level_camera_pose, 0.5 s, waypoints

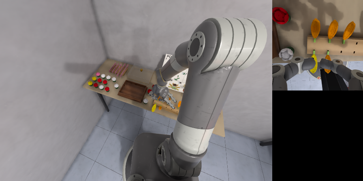R 177 719 429, 4 100 -2, 91 -5 -41, 9, tips 0 -17 158, 30 124 157, 0 15 160, -30 125 157. Base. Camera 812, 0 81 59, 100 0 0
R544680357504600498591495459009t500500500i500500500m500500500r500500500 B500500500

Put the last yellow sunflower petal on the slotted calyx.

R542685358504600499590496457009r500499501
